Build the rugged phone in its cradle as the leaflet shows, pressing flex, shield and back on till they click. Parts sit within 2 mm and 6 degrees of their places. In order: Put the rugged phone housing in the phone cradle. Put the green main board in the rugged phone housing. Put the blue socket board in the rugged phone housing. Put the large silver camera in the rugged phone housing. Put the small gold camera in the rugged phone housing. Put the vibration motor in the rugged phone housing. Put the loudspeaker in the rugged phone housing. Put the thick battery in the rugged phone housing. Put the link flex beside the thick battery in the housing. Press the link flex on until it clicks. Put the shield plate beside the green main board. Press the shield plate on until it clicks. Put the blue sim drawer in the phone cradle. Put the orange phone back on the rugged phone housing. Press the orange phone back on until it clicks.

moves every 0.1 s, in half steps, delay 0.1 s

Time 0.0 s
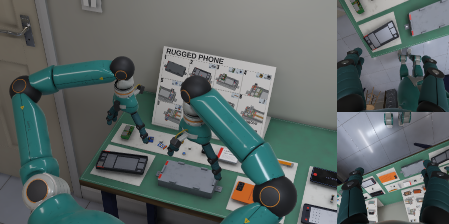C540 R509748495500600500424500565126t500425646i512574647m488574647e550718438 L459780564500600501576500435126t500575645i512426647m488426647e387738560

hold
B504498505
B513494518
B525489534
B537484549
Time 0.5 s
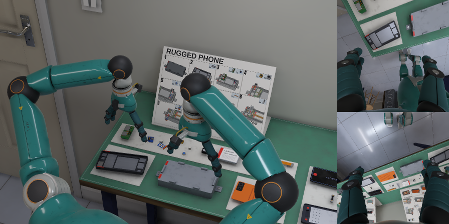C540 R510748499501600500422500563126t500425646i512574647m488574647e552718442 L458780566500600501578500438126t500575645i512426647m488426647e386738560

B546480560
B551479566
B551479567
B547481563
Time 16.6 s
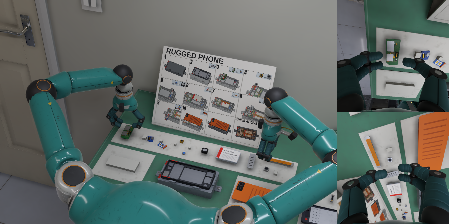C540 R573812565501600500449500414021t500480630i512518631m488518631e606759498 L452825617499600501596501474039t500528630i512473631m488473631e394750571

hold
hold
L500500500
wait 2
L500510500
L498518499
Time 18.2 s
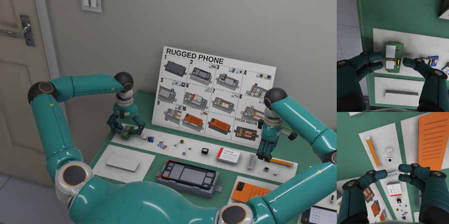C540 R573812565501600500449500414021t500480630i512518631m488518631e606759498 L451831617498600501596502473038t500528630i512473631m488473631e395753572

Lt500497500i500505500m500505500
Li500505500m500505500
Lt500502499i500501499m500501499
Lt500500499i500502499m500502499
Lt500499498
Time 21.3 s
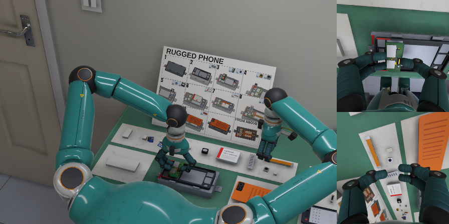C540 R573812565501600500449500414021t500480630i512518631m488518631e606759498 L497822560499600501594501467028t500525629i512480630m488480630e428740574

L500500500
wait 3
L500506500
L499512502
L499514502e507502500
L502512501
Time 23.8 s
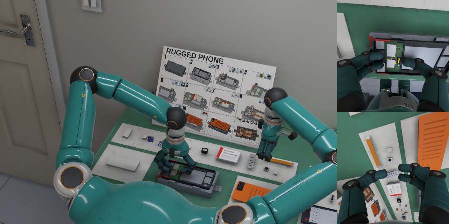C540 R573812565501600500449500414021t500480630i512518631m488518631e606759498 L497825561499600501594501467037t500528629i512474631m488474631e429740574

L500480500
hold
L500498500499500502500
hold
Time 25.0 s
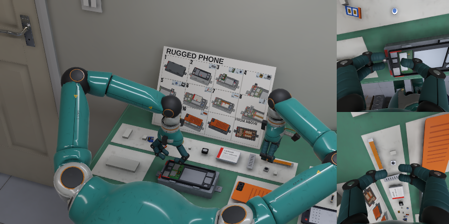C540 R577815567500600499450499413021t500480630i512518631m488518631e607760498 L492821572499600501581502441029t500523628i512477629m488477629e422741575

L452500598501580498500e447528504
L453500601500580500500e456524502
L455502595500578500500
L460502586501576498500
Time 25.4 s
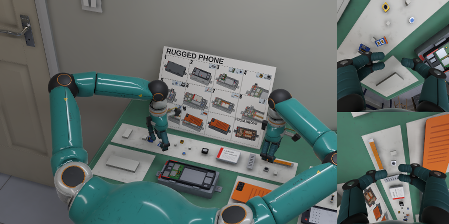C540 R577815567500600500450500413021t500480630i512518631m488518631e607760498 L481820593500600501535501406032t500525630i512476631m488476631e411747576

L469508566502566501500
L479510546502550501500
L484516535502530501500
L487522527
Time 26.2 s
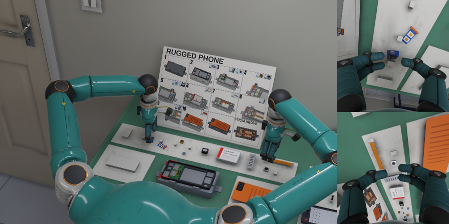C540 R577815567500600500450500413021t500480630i512518631m488518631e607760498 L474829609500600502491502400032t500525630i512476631m488476631e407755577

hold
hold
hold
L500508500
L500518500
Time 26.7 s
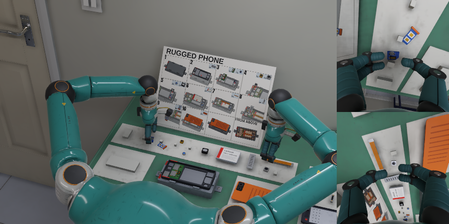C540 R577815567500600500450500413021t500480630i512518631m488518631e607760498 L473829609500600502491502400032t500525630i512476631m488476631e407756578

L500522500e502504501
L500520500501500498500
L500512500
hold
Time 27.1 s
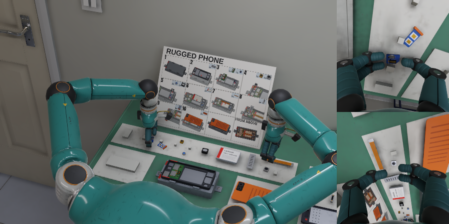C540 R577815567500600500450500413021t500480630i512518631m488518631e607760498 L473834609500600502491502400032t500525630i512476631m488476631e407757578

L500500500
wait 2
Lt500494500i500505500m500505500
hold
Li500505500m500505500
Lt500497500i500505500m500505500
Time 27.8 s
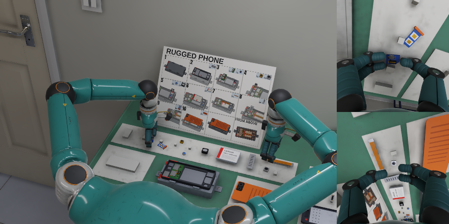C540 R577815567500600500450500413021t500480630i512518631m488518631e607760498 L473834609500600502491502400026t500521630i512479631m488479631e407757578

Lt500502499i500501499m500501499
Lt500500498i500502499m500502499
Li500501499m500501499
Lt500498499i500502499m500502499
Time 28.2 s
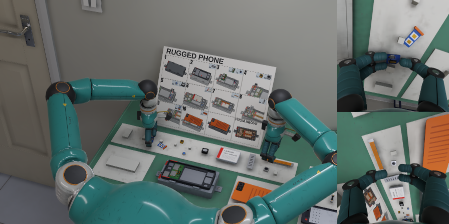C540 R577815567500600500450500413021t500480630i512518631m488518631e607760498 L473834609500600502491502400023t500521629i512481630m488481630e407757578

L500496500
L500486500
L502474497t500498500i500502500
L504466493m500502500
L517466478
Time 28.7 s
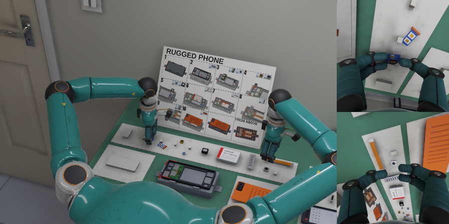C540 R577815567500600500450500413021t500480630i512518631m488518631e607760498 L474830608501600502491502400022t500521629i512482630m488481630e407756578

L537472458500504500500m500503500
L557480435499510502500t500497499i500503499m500503499e535478501
L570484419499512502500e548478503
L575486411499510502500e557484504
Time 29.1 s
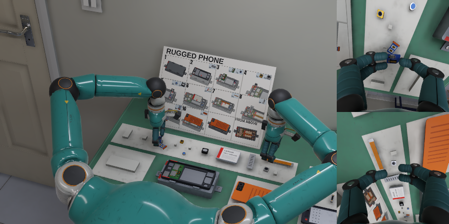C540 R577815567500600500450500413021t500480630i512518631m488518631e607760498 L483824598500600502486502401022t500521630i512482630m488482631e410752577

R500500500 L578488407500510500500e565484502
L579488406500512500500e573480498
L579486406500512500500
L578488407498512499500
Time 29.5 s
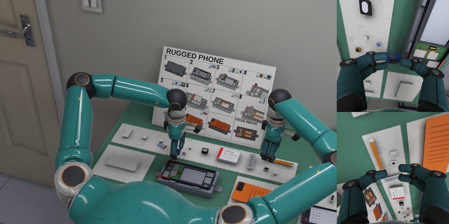C540 R577815567500600500450500413021t500480630i512518631m488518631e607760498 L500821578500600503478503403022t500521630i512482630m488482631e425748578

L578488410498512499500
L571490417500510500500
L562492428500510500500e574488479
L547496443500508500500
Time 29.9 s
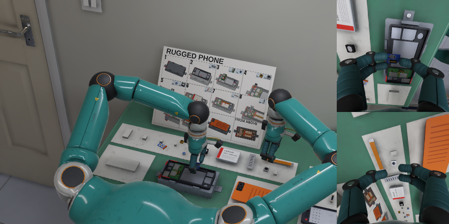C540 R577815567500600500450500413021t500480630i512518631m488518631e607760498 L516819559500600502470502405022t500521630i512482630m488482631e442746575

L535498461498504499500
L525506473498502499500
L514516483
L508516491
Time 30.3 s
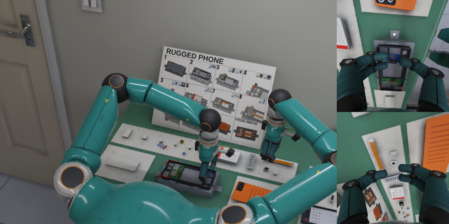C540 R577815567500600500450500413021t500480630i512518631m488518631e607760498 L523820551500600502467502406022t500521630i512482630m488482631e453745572

hold
L500502500
hold
hold
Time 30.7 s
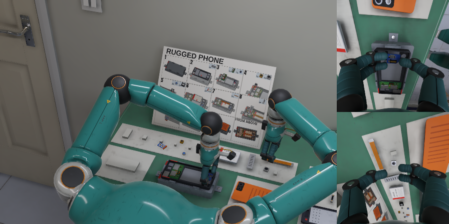C540 R577815567500600500450500413021t500480630i512518631m488518631e607760498 L524821550500600502467502406022t500521630i512482630m488482631e454746572

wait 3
L500504500
L500506500
L497508501
L497508501
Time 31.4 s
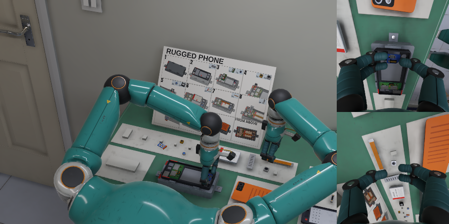C540 R577815567500600500450500413021t500480630i512518631m488518631e607760498 L524822550501600502467502406022t500521630i512482630m488482631e454747572

L500508500
L500508500
hold
L500502500
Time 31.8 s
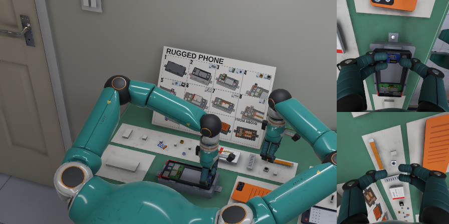C540 R577815567500600500450500413021t500480630i512518631m488518631e607760498 L523824550500600502467502406022t500521630i512482630m488482631e454748572

hold
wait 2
Lt500498499i500501500m500501500
Lt500499500i500501500m500501500
Lt500502500i500498500m500498500
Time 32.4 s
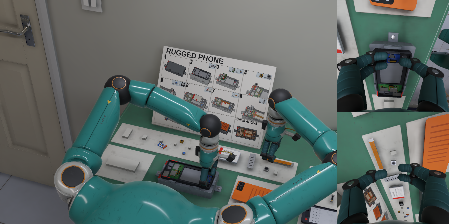C540 R577815567500600500450500413021t500480630i512518631m488518631e607760498 L523824550501600502467502406022t500521630i512482631m488482631e454748572

Lt500503500i500497500m500497500
Lt500505500i500495500m500495500
Lt500503500
hold
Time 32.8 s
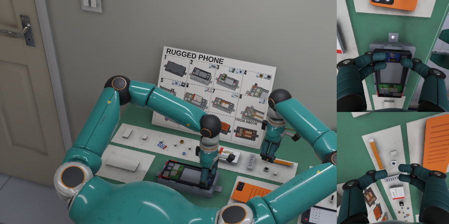C540 R577815567500600500450500413021t500480630i512518631m488518631e607760498 L523824550501600502467502406028t500524630i512479631m488479631e454748572

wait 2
Lt500499500
L500494500
L500482500
L500480500
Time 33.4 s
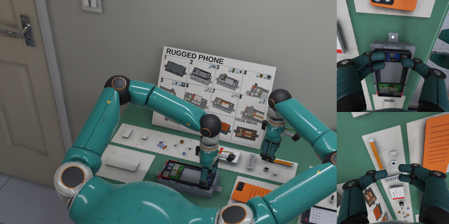C540 R577815567500600500450500413021t500480630i512518631m488518631e607760498 L523823550501600502467502406030t500524630i512477631m488477631e454748572

hold
L500498500
hold
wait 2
R493518503 L486498515t500495500i500505500m500505500
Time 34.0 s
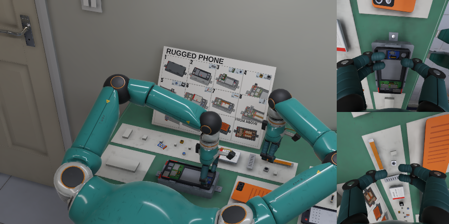C540 R577815567500600500450500413021t500480630i512518631m488518631e607760498 L523821550501600502467502406030t500524630i512477631m488477631e454746572

R487538506e498508506 L467498531
R484548506 L450496551i500505500m500505500e441496516
R484546506 L439494563500502500500t500497500i500504500m500504500e427494517
R486542503 L431492572t500500499i500501499m500502499
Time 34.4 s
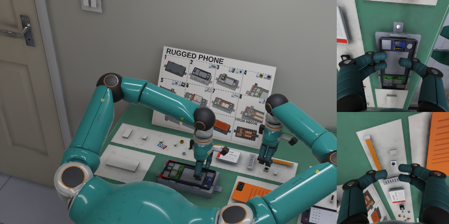C540 R575821568500600500450500413021t500480630i512518631m488518631e606762500 L517820557501600502467502406022t500520630i512481631m488481631e446746574

R492534502 L425494578500502500500t500495496i500506497m500506497
R497520501 L420492581t500500499i500502499m500502499
L419492583500502500500t500495498i500505498m500505498e412504502
R500500500 L421492584t500501502i500498501m500498501e418502497
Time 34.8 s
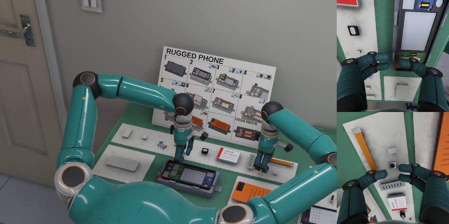C540 R573828569500600500450500413021t500480630i512518631m488518631e606765501 L501819573501600502466502406014t500517627i512486629m488486629e427747577

L422492583502502501500i500498502
L419492583i500497502
L419492583500502500500m500498501
L422492583500502500500
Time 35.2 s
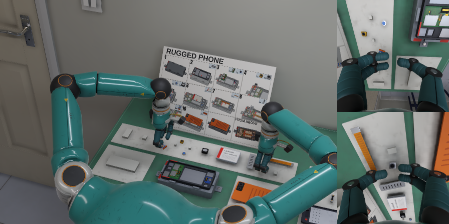C540 R573828569500600500450500413021t500480630i512518631m488518631e606765501 L484817591501600502464502407016t500517629i512484630m488484630e410749576

L426492580e457506489
L434494571502502501500e466504490
L440494561e474506492
L454496549e481500492
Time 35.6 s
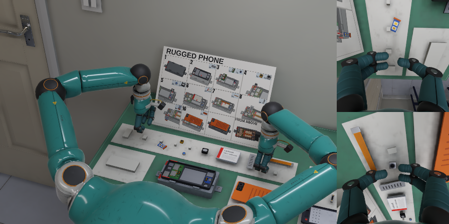C540 R573828569500600500450500413021t500480630i512518631m488518631e606765501 L467815608501600502463502407017t500518629i512484631m488484630e400751574

L467498536e491500496
L483496518
L494500506
hold
